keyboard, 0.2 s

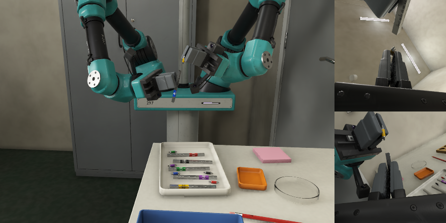R 13 152 793, 84 -22 -49, -46 20 -87, 6. L 58 79 770, -77 -27 -57, 49 33 -81, 5. Camera 347, 0 29 96, 100 0 0

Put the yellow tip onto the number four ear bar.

R> x5 L> a5 f4 w1 q2 x5
